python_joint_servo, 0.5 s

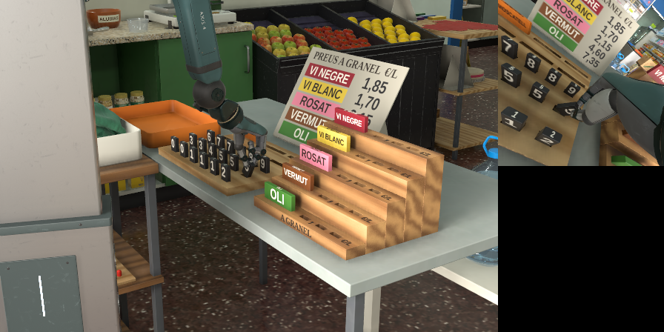R joints 66 56 113 -30 10, 291 -477 845, 12 -2 -99, 27 -96 5, 0, tips 16 36 124, 16 59 125, 7 44 66. Torso joints 746. Base. Camera -1323 -152 1398, 93 -18 -33, -20 -98 -1
arm.servo_j([1.159, 0.982, 1.981, -0.523, 0.170])
arm.gripper.move(0.000)
arm.move_thumb(0.016, 0.036, 0.124)
arm.move_index(0.016, 0.059, 0.125)
arm.move_middle(0.007, 0.044, 0.066)
torso.move(0.746)
base.move(0.000, 0.000, 0.000)

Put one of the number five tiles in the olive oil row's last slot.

arm.servo_j([1.169, 0.941, 2.007, -0.511, 0.158])
arm.move_thumb(0.016, 0.043, 0.122)
arm.move_index(0.017, 0.052, 0.123)
arm.move_middle(0.006, 0.044, 0.063)
